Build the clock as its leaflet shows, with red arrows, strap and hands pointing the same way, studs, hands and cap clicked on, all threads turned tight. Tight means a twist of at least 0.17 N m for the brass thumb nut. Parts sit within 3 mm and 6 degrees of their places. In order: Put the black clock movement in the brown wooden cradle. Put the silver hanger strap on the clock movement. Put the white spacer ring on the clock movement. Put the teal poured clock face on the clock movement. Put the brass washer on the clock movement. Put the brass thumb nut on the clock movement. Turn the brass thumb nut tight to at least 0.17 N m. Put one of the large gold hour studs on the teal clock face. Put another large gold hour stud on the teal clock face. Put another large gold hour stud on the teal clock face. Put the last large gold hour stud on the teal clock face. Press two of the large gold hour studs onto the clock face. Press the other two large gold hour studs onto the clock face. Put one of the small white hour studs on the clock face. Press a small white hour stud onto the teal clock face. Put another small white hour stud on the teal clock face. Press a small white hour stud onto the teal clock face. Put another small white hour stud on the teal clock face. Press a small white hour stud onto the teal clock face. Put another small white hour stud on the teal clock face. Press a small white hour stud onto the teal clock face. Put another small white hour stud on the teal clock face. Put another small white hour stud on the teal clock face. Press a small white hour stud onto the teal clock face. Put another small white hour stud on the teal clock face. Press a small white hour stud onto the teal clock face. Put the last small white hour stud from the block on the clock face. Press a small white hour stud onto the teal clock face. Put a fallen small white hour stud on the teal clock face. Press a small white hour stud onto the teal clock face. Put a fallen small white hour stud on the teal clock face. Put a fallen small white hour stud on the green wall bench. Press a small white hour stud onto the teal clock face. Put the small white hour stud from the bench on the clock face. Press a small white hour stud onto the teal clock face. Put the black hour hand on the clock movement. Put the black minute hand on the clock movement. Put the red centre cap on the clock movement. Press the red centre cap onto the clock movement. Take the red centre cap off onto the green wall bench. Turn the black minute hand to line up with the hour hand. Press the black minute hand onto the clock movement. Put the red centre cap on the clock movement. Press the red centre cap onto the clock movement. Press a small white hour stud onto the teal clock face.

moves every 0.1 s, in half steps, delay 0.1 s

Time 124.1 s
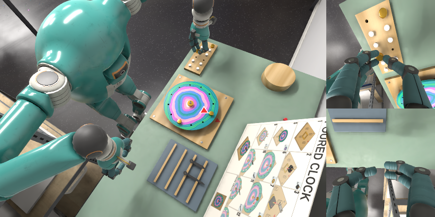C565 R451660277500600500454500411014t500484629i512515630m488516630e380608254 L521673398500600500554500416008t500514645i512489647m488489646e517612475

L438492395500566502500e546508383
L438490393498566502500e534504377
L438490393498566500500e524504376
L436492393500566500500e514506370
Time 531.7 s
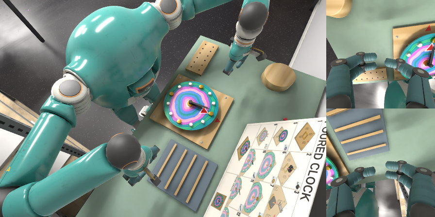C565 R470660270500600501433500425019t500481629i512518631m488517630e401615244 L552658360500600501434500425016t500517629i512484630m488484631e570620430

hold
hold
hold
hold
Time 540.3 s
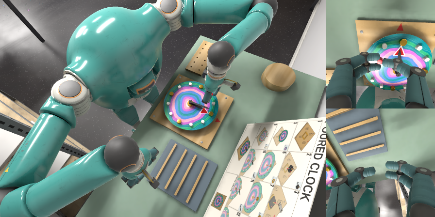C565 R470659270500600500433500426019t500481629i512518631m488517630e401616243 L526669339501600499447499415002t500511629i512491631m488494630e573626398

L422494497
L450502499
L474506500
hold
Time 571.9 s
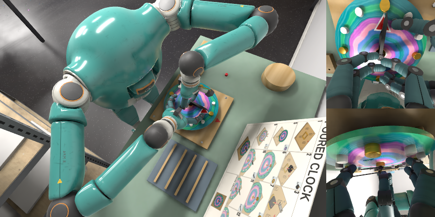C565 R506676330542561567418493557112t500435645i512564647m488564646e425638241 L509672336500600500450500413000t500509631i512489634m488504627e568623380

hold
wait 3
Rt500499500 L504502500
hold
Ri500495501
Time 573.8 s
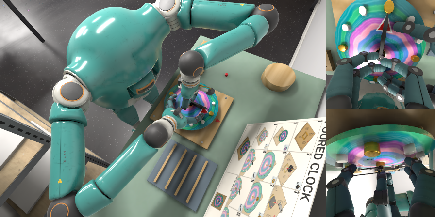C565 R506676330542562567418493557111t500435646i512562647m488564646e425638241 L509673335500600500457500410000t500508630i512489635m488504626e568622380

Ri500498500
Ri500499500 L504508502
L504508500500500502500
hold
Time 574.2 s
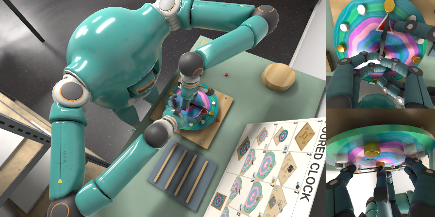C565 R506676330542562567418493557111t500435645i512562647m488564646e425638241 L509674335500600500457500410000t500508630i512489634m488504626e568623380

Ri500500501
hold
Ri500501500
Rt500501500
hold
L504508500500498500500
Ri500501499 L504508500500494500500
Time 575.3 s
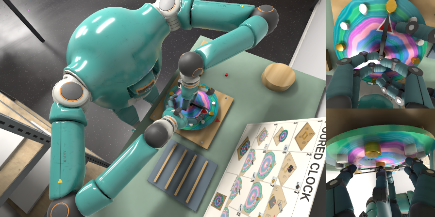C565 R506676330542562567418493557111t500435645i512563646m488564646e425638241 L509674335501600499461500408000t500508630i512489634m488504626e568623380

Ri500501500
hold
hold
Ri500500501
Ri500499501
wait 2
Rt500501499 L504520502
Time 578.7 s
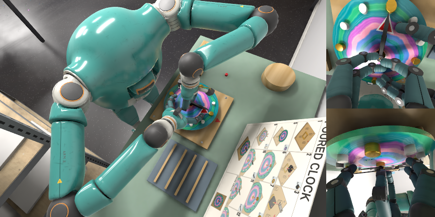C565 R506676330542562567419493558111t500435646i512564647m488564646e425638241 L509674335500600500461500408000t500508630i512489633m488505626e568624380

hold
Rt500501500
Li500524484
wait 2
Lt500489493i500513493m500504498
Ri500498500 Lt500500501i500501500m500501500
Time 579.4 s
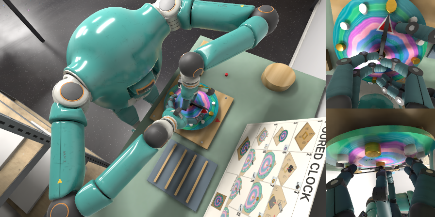C565 R506676330542562567418493557111t500436646i512564647m488564646e425637241 L509674335500600500460500408000t500508630i512489634m488505626e568623380

Lt500502500i500499500m500499500
Rt500500499 Lt500503500i500498500m500497500
Ri500499500 L502504500t500503499i500497500m500495500
Lt500507500i500494498m500485502
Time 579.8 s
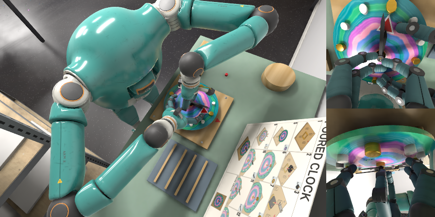C565 R506676330542562567418493558111t500435645i512564647m488564646e425637241 L509674335500600500461500408000t500511630i512487634m488505625e569623380

Lt500507501i500493497m500481504
Rt500500501 Lt500505501i500497498m500483505
Lt500502500i500500499m500490503
Li500502499
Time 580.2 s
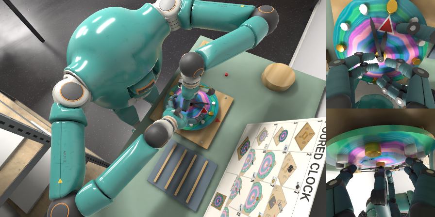C565 R506676330542562567418493557111t500435645i512564646m488564646e425638241 L509674335500600500461500408016t500517630i512481631m488488629e569624380

Lm500497501
Rt500499500
Li500501500
hold
L502500500
Ri500500501
hold
L500498500
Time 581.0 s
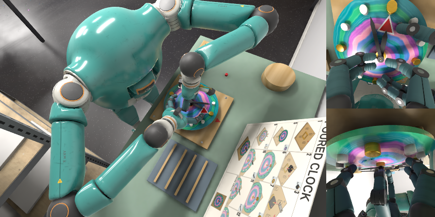C565 R506676330542562567419493558111t500435646i512564647m488564646e425637241 L509674335500600500461500408017t500518630i512483631m488484630e569624380

hold
hold
Ri500500499
Rt500498500
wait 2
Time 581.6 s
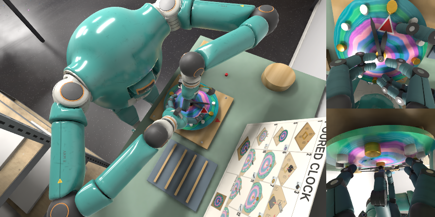C565 R506676330542562567418493558111t500435646i512564646m488564646e425637241 L509674336500600500461500408017t500518630i512483631m488484630e569623380

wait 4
L498500498500486500500
Rt500499499i500501500 L498500498500474500500
L498500498500472500500
L500500498500476500500
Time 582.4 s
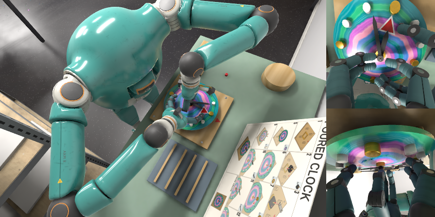C565 R506676330542562567418493558112t500435646i512564646m488564646e425637241 L509674335500600500469500405017t500518630i512483631m488484630e568623380

L500500498500484500500
hold
Rt500499500 L500500500
hold
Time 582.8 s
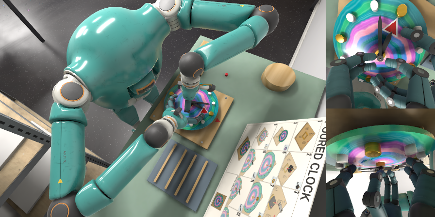C565 R506676330542562567418493557112t500435645i512564646m488564646e425638241 L509674335500600500481500402017t500518630i512483631m488484630e568623380

Ri500500501
hold
Lt500495500i500504500m500504500
Li500505500m500505500
Lt500495500i500505500m500505500
Lt500496500i500505500m500505500
Lt500497500i500500499m500505500
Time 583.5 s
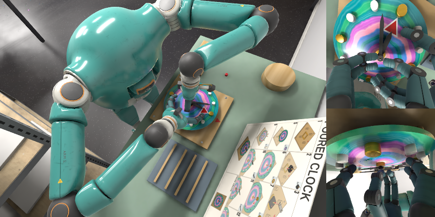C565 R506676330542562567418493557112t500435645i512564647m488564646e425638241 L509674335500600500481500402009t500513630i512487631m488488630e568623380

Lt500501499i500500499m500505500
Rt500500501i500499499 Lm500505500
Lt500499498i500503499m500500499
Lt500495498i500504499m500501499
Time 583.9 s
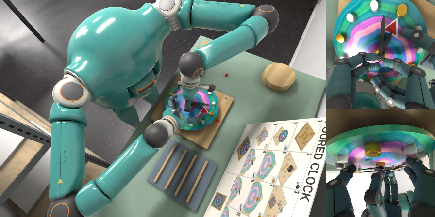C565 R506676330542562567418493557112t500435645i512564647m488564646e425638241 L509674335500600500481500402005t500513629i512487631m488494631e568623380

Lt500493497i500506498m500502498
Lt500496498i500505498m500501499
Lt500496498i500506497m500501499
hold
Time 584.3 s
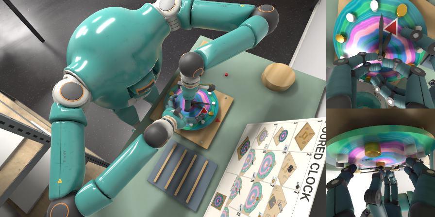C565 R506676330542562567418494558112t500435646i512564646m488564646e425637241 L509674335500600500481500402003t500511629i512487631m488495629e568623380

Rt500499499 Lt500495498i500507497m500501500
Ri500500501
L500500500500502500500
L500502500500508500500t500495497
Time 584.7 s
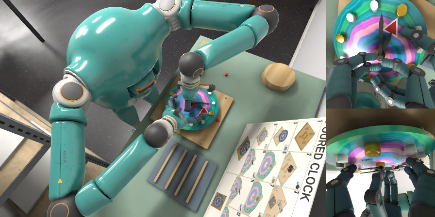C565 R506676330542562567418493557112t500435646i512564646m488564646e425638241 L509674335500600500481500402003t500511629i512487631m488496629e568623380

L500502502500514500500i500508496m500501500
Ri500499500 L500502502500520500500t500494497
L500502502500524500500t500493496i500509495m500502499
L500502502500526500500m500501499
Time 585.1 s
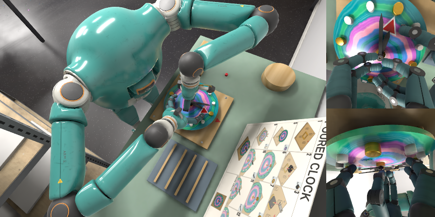C565 R506676330542562567418493557112t500435645i512564647m488564646e425638241 L509674335500600500472500404002t500511630i512487632m488496629e568623380

L500502502500526502500
L500502502500522502500e500498504
L502502502500518500500
L502504500500510500500
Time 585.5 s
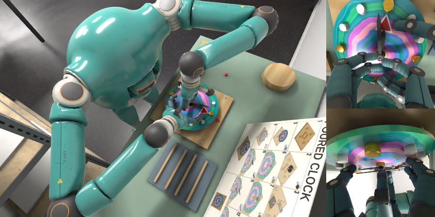C565 R506676330542562567418493557112t500435645i512564647m488564646e425637241 L509674336499600500455499411002t500511630i512487631m488497628e568624380

Rt500500501 L500508500
hold
hold
hold
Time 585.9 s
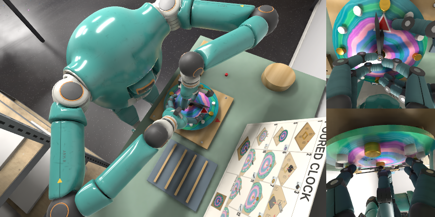C565 R506676330542562567418493557112t500435646i512564647m488564646e425637241 L509674335500600499451499413002t500510629i512486631m488497628e568624380

Rt500500499
hold
hold
R500498500 L502506500502506500500
R498492498 L502506502502510500500
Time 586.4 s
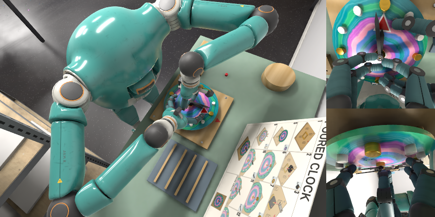C565 R506676330542562567418493557112t500435645i512564647m488564646e425637241 L509674336500600499451499413002t500510629i512486631m488497628e568624380

R494492490 L502506502500512500500
R490496482 L502506502500514500500
Ri500501500 L502506502500514500500
R498500494 L502506502500512500500
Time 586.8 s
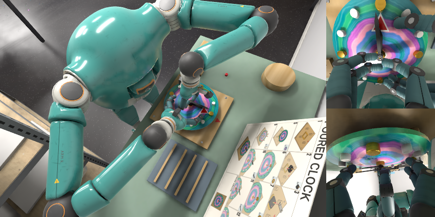C565 R505675328541562567418493557112t500435645i512564647m488564646e423636241 L509674336500600500443500418002t500510629i512486631m488497628e568624380

hold
R502500500
hold
hold
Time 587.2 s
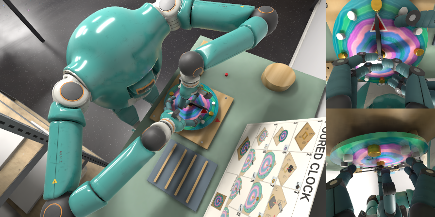C565 R504675328541562567418493557112t500435645i512564647m488564646e422636241 L509674336500600499438500421002t500510629i512486631m488497628e569624380

hold
L502510500
L502514500
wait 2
L500506502t500496498i500507498
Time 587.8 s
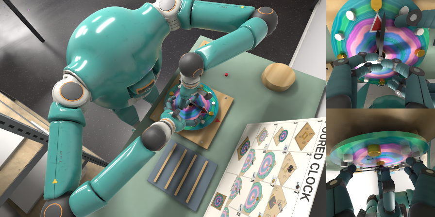C565 R504675328541562567418493557112t500435645i512564647m488564646e422636241 L509675336500600499438500421000t500509628i512488630m488497628e569625380

hold
hold
L500506500502494502500
L500506500502488502500
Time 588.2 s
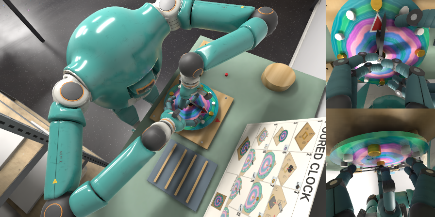C565 R504675328541562567418493557112t500435645i512564647m488564646e422636241 L509675336500600499438500421000t500509628i512488630m488497628e569625380

L500506500500486500500
L500506500500486500500
L500506500500486500500
L500506500500484500500
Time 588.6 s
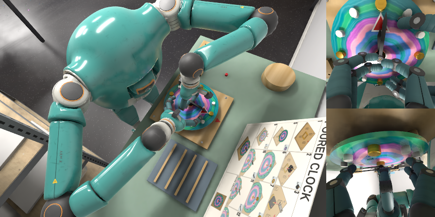C565 R504675328541562567418493557112t500435645i512564647m488564646e422636241 L509675336500600500446500416000t500509627i512488630m488497628e569625380

L500506500500484500500
L500506500502486502500
L500508500
L500512500500496500500
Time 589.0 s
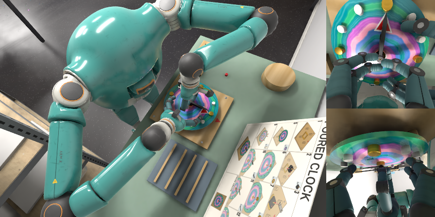C565 R504675328541562567418493557112t500435645i512564647m488564646e422636241 L509675335500600500455500411000t500509627i512488630m488497628e568624380

L500512502500498500500
hold
hold
L500508500504500500500
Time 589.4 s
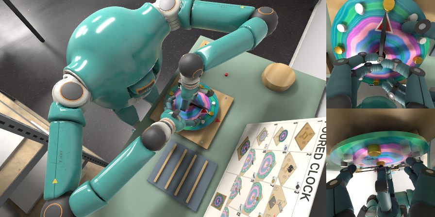C565 R504675328541562567418493557112t500435645i512564647m488564646e422636241 L509676335500600500456500410000t500510627i512488629m488497628e568625380

L500508500506500498500
L500510500508498498500
L500510500508498498500
L500512500
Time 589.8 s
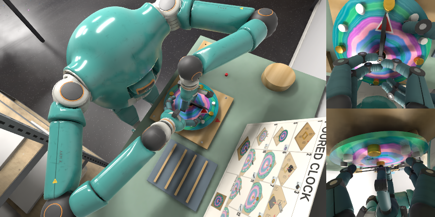C565 R504675328541562567418493557112t500435645i512564647m488564646e422636241 L509676335502600504456504410000t500509627i512488629m488497628e568624378

L500514502
hold
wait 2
L500518502
L500522502
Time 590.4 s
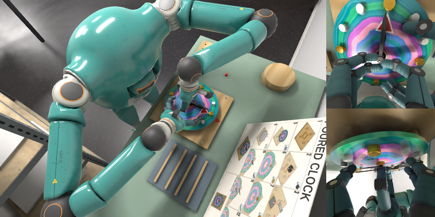C565 R504675328541562567418493557112t500435645i512564647m488564646e422636241 L509676335502600504456505410000t500509626i512488628m488497628e567624377

hold
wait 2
L500524502
L500528502
L502528502
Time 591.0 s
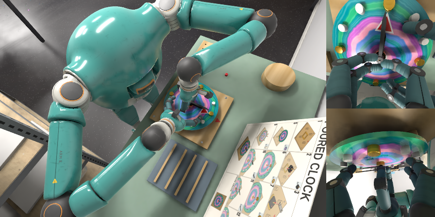C565 R504675328541562567418493557112t500435645i512564647m488564646e422636241 L509676335503600504456505410000t500509625i512487627m488497628e567624377

hold
hold
L502518504504508502500
L502510504504516504500
L502504504502526504500
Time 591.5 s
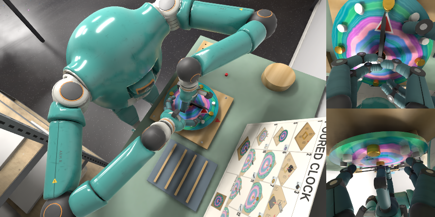C565 R504675328541562567418493557112t500435645i512564647m488564646e422636241 L509676335503600504454505411000t500509625i512487626m488497628e567625377

L502502502502530504500
L502502502502522502500
hold
hold
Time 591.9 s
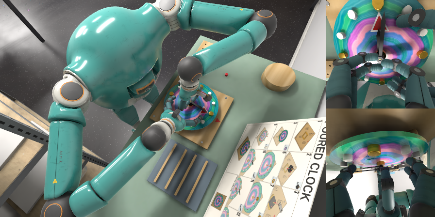C565 R504675328541562567418493557112t500435645i512564647m488564646e422636241 L509675336502600505439505421000t500510627i512488629m488497628e567625377

R500498500t500505500i500496500m500495500 Li500506499
R500496500t500506500i500495500 Lt500499500i500502500
R500494500i500495500m500495500 Lt500501500i500499500m500499500
Ri500495500m500494500 Lt500502500i500498500m500498500
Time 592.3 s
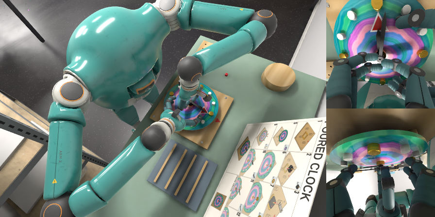C565 R504675328542562567418493557105t500438645i512562647m488560646e422636241 L509675336502600505438505422000t500510627i512488630m488497628e567625377

R502498500t500502500i500495500m500494500 Lt500503500i500497500m500496500
Ri500495500m500494500 L500502500t500505500i500496500m500495500
Rt500503500i500495500m500494500 L500484500t500508503i500494501m500489502
Rt500503500i500495500m500494500 L504466502t500509503i500496501m500489502
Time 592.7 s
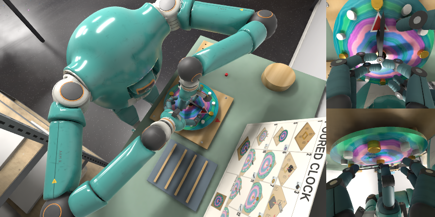C565 R505674328541562567418493557096t500441645i512556647m488554646e422636241 L509676336502600505438506422006t500512626i512485630m488494628e567625377

Rt500504500i500495500m500494500 L522462518498498500500t500504502i500500501
Rt500504500i500495500m500494500 L541470537498496502500m500495501e521478568
R500500500t500504500i500495500m500494500 L559484553498494502500t500499500e527482600
R500498500t500504500i500495500m500494500 L569494563496494502500e522492618
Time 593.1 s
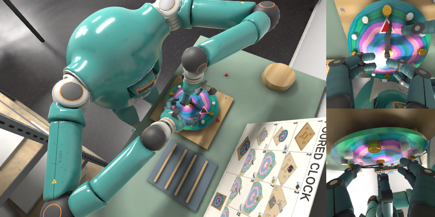C565 R504674328542562567418493557086t500445645i512550647m488547646e422636241 L513669340502600504439504421020t500519629i512482631m488484630e570621385

R500486500t500504500i500495500m500495500 L571500567496496502500
R500474502496498500500t500505500i500495500m500495500 L571502565496496502500
R502472504486492498500t500505500i500495500m500495500 L571506563498494500500
R504480506478488496500t500505500i500495500m500495500 L567510559498494500500
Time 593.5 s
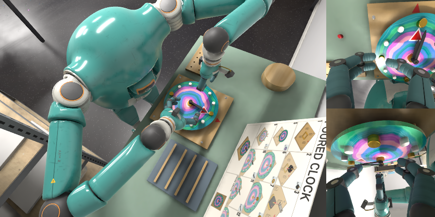C565 R505671328541562566418493557075t500450645i512545646m488541646e423634241 L529668354500600501442501418019t500519629i512483631m488483630e573620412

R506488508474484496500t500504500i500495500m500495500e542466507 L565518555498496500500
R504494508472482496500t500504500i500495500m500495500e544466509 L561528551500496500500
R504496508472482496500t500505500i500495500m500495500 L559534547500496500500
R504496508474482498500t500505500i500495500m500495500 L553538543
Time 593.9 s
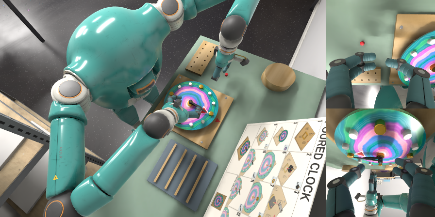C565 R505668329536573558412506548064t500455645i512539646m488535646e431627242 L543672366500600500446500416019t500519629i512483631m488483630e568618436

R506496508474480498500t500505500i500495500m500495500 L543540535500498500500
R506496508474480498500t500505500i500495500m500495500 L530542526
R506496508474480500500t500505500i500495500m500495500 L516540514
R504496508474478500500t500505500i500495500m500495500 L506532504
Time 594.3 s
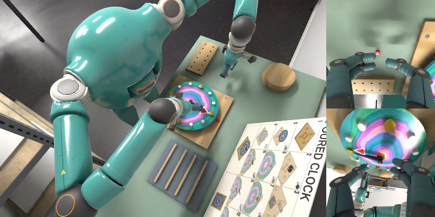C565 R506667330530583548407515532053t500461645i512533647m488530646e440622245 L552680374499600500447500415019t500519629i512483631m488483630e562616447

R504496508476478500500t500505500i500495500m500495500 L500520500
R504498508476478502500t500504500i500495500m500496500
R506498508476478502500t500504500i500495500m500496500
R506496510476478504500t500504500i500495500m500496500
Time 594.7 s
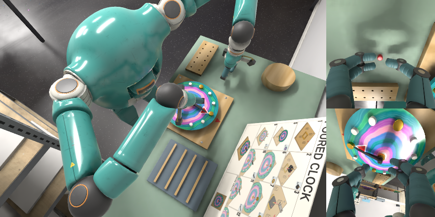C565 R507666331522591536403518513042t500467645i512528647m488524646e450616250 L553685374500600500447500415019t500519629i512483631m488483630e562617448

R506496508478478504500t500504500i500495500m500496500
R506496508478476504500t500504500i500495500m500496500
R504496508478476506500t500504500i500495500m500496500
R504496508478476506500t500504500i500495500m500496500
